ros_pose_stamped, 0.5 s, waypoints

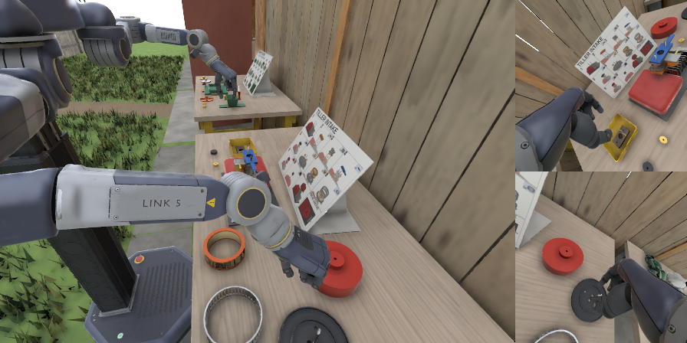R 525 -444 181, 0 1 -100, 97 -24 -1, 14, tips 15 26 124, 15 67 125, 6 43 74, -10 40 66, -21 39 59. L 459 310 323, 0 0 -100, -91 41 0, 22, tips 15 -21 124, 16 -72 125, 6 -43 74, -10 -40 66, -21 -40 59. Base. Camera 380 -688 606, 18 81 -56, 98 -20 1
right_pose: {position: {x: 0.5252, y: -0.4440, z: 0.1810}, orientation: {x: -0.787, y: -0.617, z: -0.001, w: 0.005}}
right_gripper: {position: 0.0141}
right_thumb: {thumb_x: 0.0151, thumb_y: 0.0259, thumb_z: 0.1240}
right_index: {index_x: 0.0153, index_y: 0.0666, index_z: 0.1252}
right_middle: {middle_x: 0.0064, middle_y: 0.0434, middle_z: 0.0736}
right_ring: {ring_x: -0.0100, ring_y: 0.0401, ring_z: 0.0655}
right_little: {little_x: -0.0210, little_y: 0.0386, little_z: 0.0592}
left_pose: {position: {x: 0.4588, y: 0.3102, z: 0.3225}, orientation: {x: 0.541, y: -0.841, z: -0.001, w: 0.000}}
left_gripper: {position: 0.0220}
left_thumb: {thumb_x: 0.0153, thumb_y: -0.0209, thumb_z: 0.1245}
left_index: {index_x: 0.0156, index_y: -0.0725, index_z: 0.1254}
left_middle: {middle_x: 0.0063, middle_y: -0.0432, middle_z: 0.0743}
left_ring: {ring_x: -0.0099, ring_y: -0.0397, ring_z: 0.0660}
left_little: {little_x: -0.0212, little_y: -0.0396, little_z: 0.0593}
base: {forward: 0.0000, left: 0.0000, turn_left: 0.000}

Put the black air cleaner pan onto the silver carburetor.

right_pose: {position: {x: 0.5490, y: -0.5061, z: 0.1190}, orientation: {x: -0.857, y: -0.515, z: 0.003, w: 0.000}}
right_gripper: {position: 0.0076}
right_thumb: {thumb_x: 0.0146, thumb_y: 0.0282, thumb_z: 0.1241}
right_index: {index_x: 0.0146, index_y: 0.0658, index_z: 0.1256}
right_middle: {middle_x: 0.0066, middle_y: 0.0435, middle_z: 0.0742}
right_ring: {ring_x: -0.0099, ring_y: 0.0404, ring_z: 0.0658}
right_little: {little_x: -0.0207, little_y: 0.0388, little_z: 0.0588}
left_pose: {position: {x: 0.4584, y: 0.3099, z: 0.3221}, orientation: {x: 0.541, y: -0.841, z: -0.001, w: 0.001}}
left_gripper: {position: 0.0216}
left_thumb: {thumb_x: 0.0154, thumb_y: -0.0209, thumb_z: 0.1245}
left_index: {index_x: 0.0155, index_y: -0.0727, index_z: 0.1255}
left_middle: {middle_x: 0.0064, middle_y: -0.0434, middle_z: 0.0739}
left_ring: {ring_x: -0.0101, ring_y: -0.0400, ring_z: 0.0663}
left_little: {little_x: -0.0209, little_y: -0.0396, little_z: 0.0593}
base: {forward: -0.0005, left: -0.0004, turn_left: 0.000}
